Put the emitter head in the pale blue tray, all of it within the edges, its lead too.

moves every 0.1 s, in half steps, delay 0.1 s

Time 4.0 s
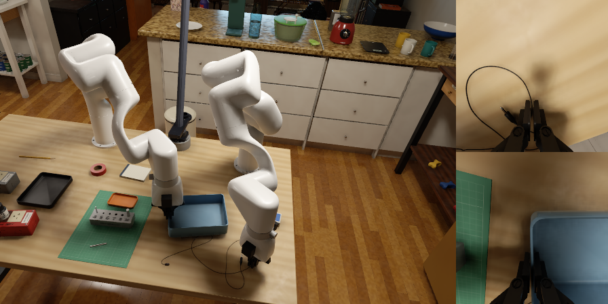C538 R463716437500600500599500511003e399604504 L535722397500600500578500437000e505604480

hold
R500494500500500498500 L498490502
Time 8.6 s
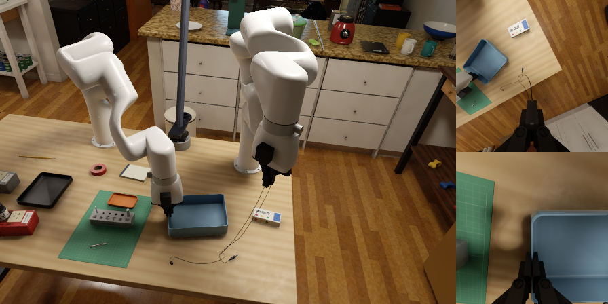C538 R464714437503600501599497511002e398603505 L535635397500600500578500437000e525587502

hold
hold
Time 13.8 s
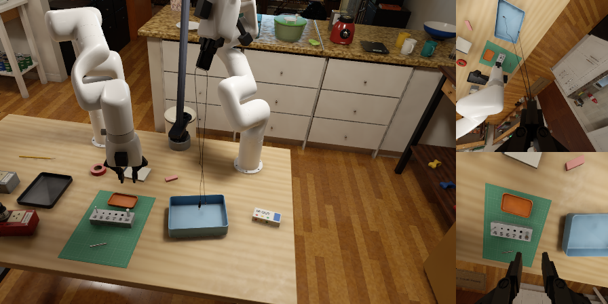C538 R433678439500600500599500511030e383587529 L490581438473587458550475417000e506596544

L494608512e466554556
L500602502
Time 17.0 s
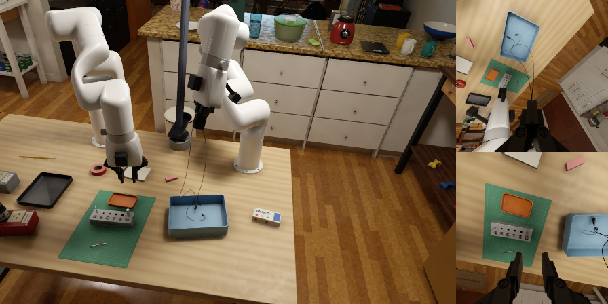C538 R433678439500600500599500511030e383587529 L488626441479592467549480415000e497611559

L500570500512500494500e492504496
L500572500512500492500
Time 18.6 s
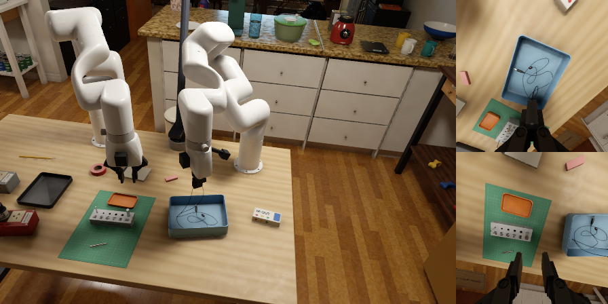C538 R433678439500600500599500511030e383587530 L488683440499600499546499411000e490609546

L500572502e488506488
L500572502e488504486
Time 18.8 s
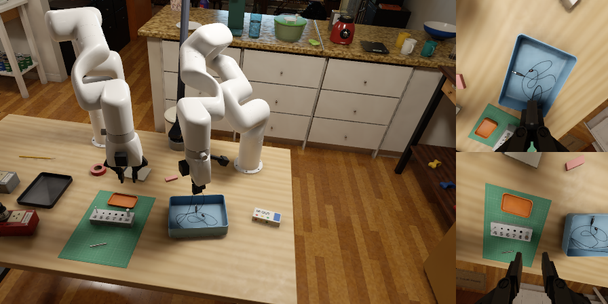C538 R433678439500600500599500511030e383587530 L488690440500600500546500411000e488609544

L500572500e488504482
L502572500e486506480
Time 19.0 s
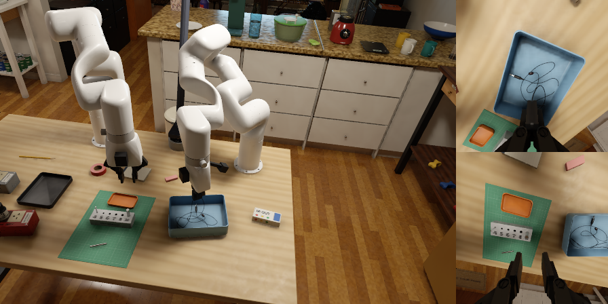C538 R433678439500600500599500511030e383587530 L487697440500600500546500411000e487609543

L500572500e484506478
L500570500e484508476
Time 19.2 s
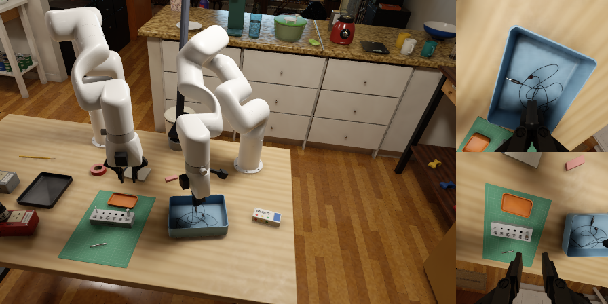C538 R433678439500600500599500511030e383587530 L488704440500600500546500411000e486610541

L500558500e486508480
L500540500e488508486
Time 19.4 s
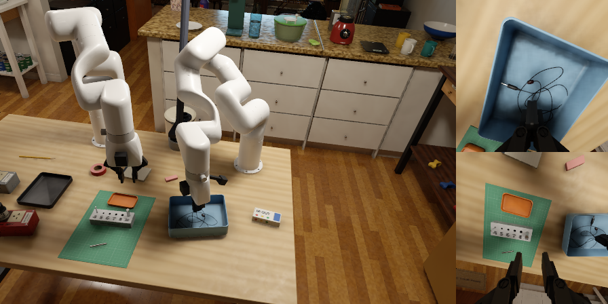C538 R433678439500600500599500511030e383587530 L488712440500600500546500411000e484611538

L500522500
hold
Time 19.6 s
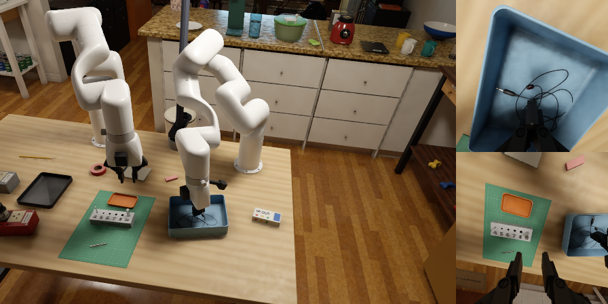C538 R433678439500600500599500511030e383587530 L488716440500600500547500411000e483611536

hold
hold
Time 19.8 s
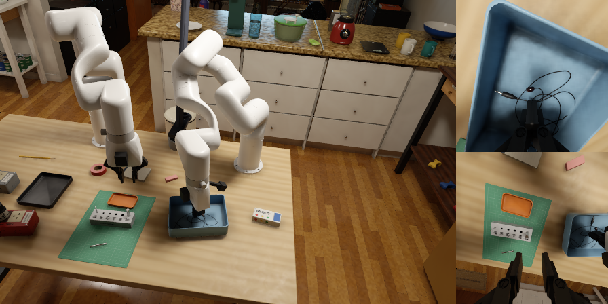C538 R433678439500600500599500511030e383587530 L488717440500600500546500411000e482612536

hold
L500498500500500500522
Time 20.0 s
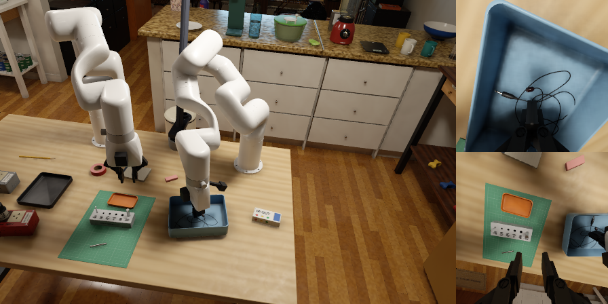C538 R433678439500600500599500511030e383587529 L488717440500600500546500411000e482612536

hold
L500500500
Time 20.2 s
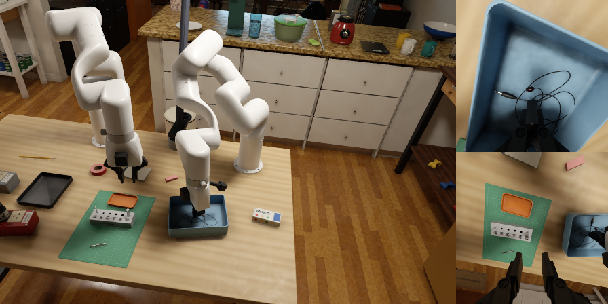C538 R433678439500600500599500511030e383587529 L488717440500600500547500411000e482612536

hold
hold
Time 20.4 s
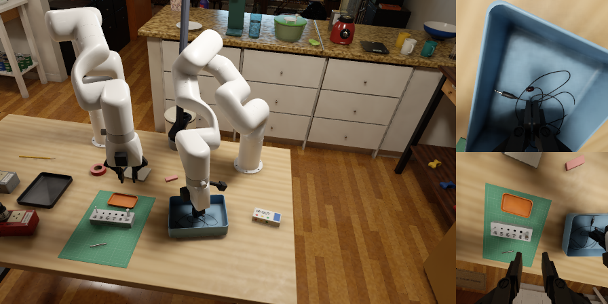C538 R433678439500600500599500511030e383587529 L488717440500600500547500411003e482612536

hold
hold
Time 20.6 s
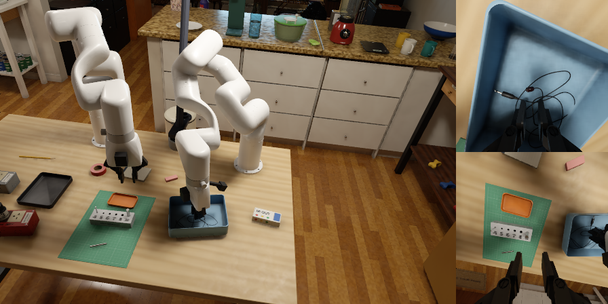C538 R433678439500600500599500511030e383587529 L488717440500600500546500411018e482612536

hold
L500486500
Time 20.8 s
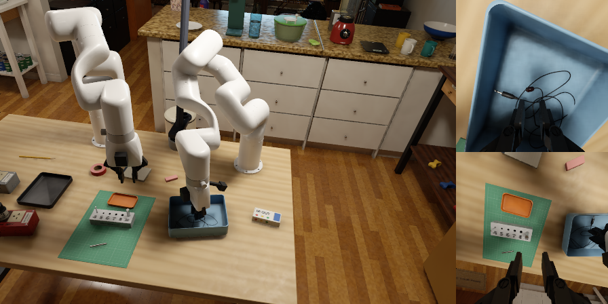C538 R433678439500600500599500511030e383587529 L488717440500600500547500411022e482612536

L500462500
L498432498500500500540
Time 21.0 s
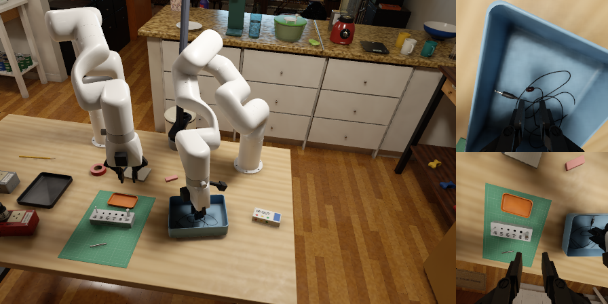C538 R433678439500600500599500511030e383587529 L488716440500600500546500411022e483612536

L494406498500500500540
L488390494500500500540e520492528
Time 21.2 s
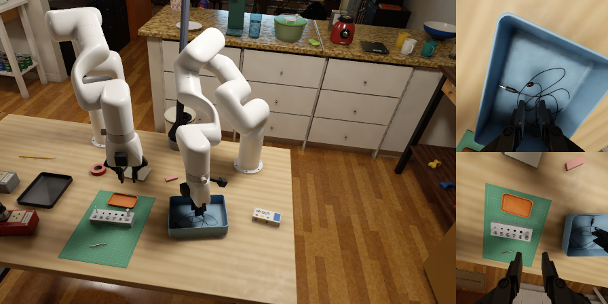C538 R433678439500600500599500511030e383587529 L488710440500600500547500411022e484610539

L480382488502500500540e514494518
L474388486502500500540e510492504
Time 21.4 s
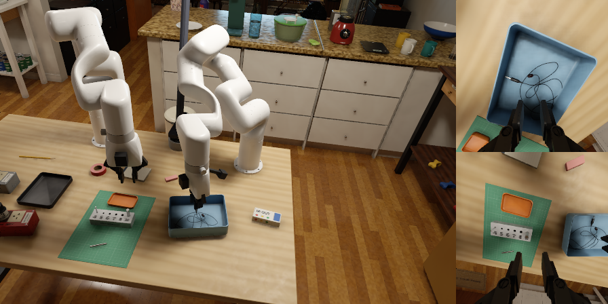C538 R433678439500600500599500511030e383587529 L487703439500600499547499412025e487609542

L472400484502500500539e508490496
L480430490
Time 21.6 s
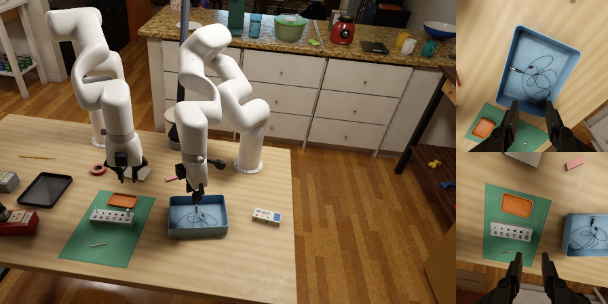C538 R433678439500600500599500511030e383587529 L484689438499600499547499412045e488609544

L490462494
hold
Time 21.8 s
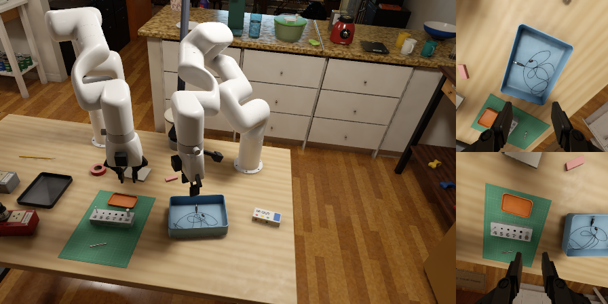C538 R433678439500600500599500511030e383587529 L482682437499600499547500411059e489608543

hold
hold
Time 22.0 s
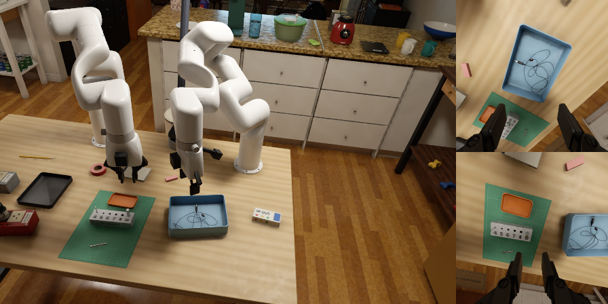C538 R433678439500600500599500511030e383587529 L482679437500600500547500412075e489608543

hold
hold
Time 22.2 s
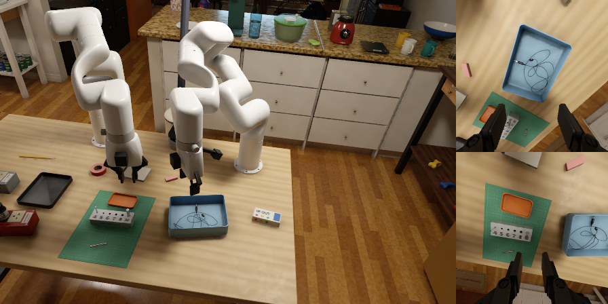C538 R433678439500600500599500511030e383587529 L482679437500600500547500412076e489608543

hold
hold
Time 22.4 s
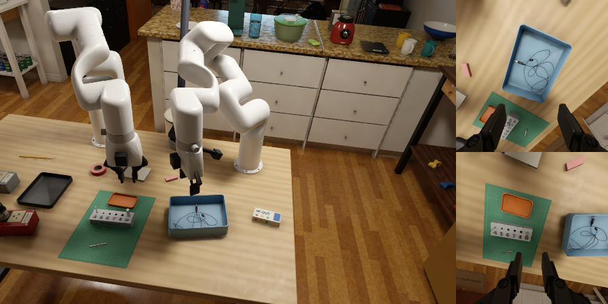C538 R433678439500600500599500511030e383587529 L482679437500600500547500412076e489608543

hold
hold
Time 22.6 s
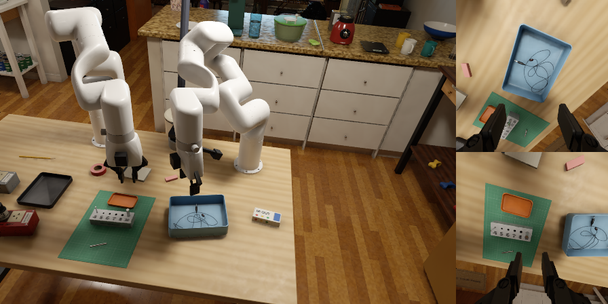C538 R433678439500600500599500511030e383587529 L482679437500600500547500412076e489608543

hold
hold
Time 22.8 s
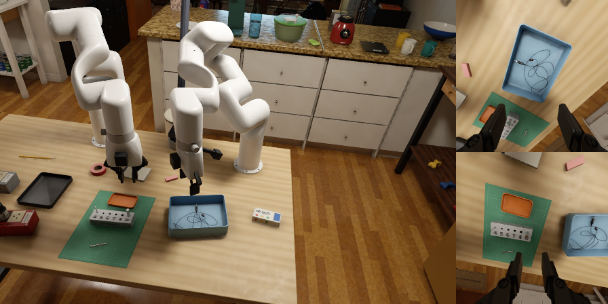C538 R433678439500600500599500511030e383587529 L482679437500600500547500412076e489608543

hold
hold
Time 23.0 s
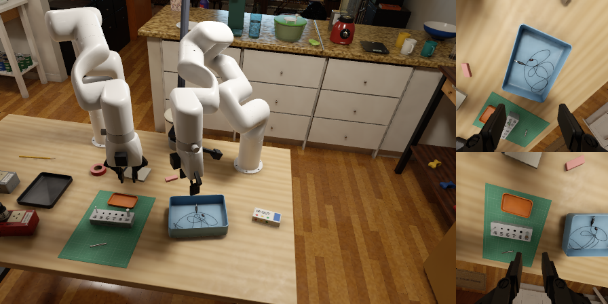C538 R433678439500600500599500511030e383587529 L482679437500600500547500412076e489608543

hold
hold
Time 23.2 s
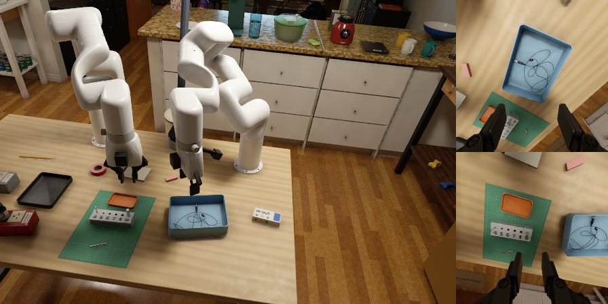C538 R433678439500600500599500511030e383587529 L482679437500600500547500412076e489608543

hold
hold
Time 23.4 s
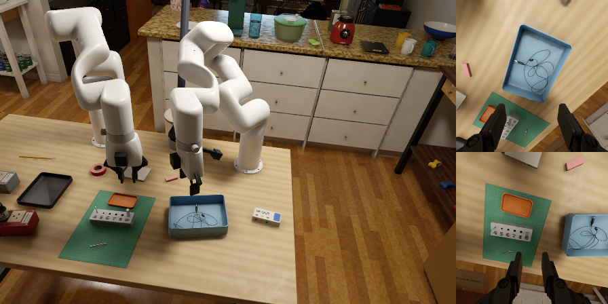C538 R433678439500600500599500511030e383587529 L482679437500600500547500412076e489608543

done
